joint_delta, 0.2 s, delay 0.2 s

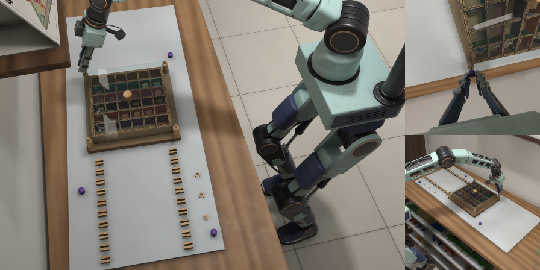R joints 30 66 12 51 -2 43 -25, 751 -280 115, 40 -1 -92, 1 100 0, 16. Torso joints 383. Base. Camera 602 793 1231, -12 -54 -83, -97 22 0

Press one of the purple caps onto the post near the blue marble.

R500506500501500494499484 B500500500
